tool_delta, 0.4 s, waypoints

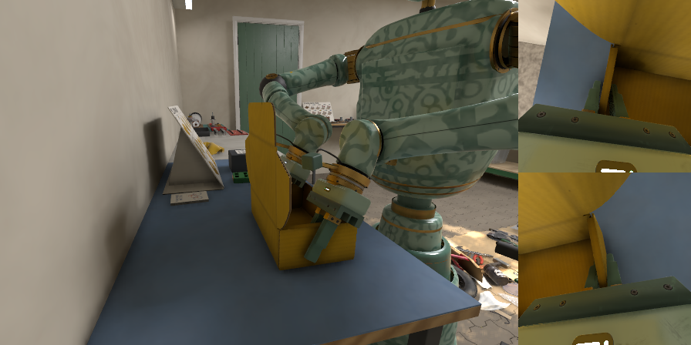R 33 253 621, -50 86 -11, -22 0 98, 9. L 84 246 385, -47 85 -23, -21 14 97, 17. Base. Camera 278, 0 27 96, 100 1 0

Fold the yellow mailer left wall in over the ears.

R499501504500501500491 L492501513500500499501 B500500500
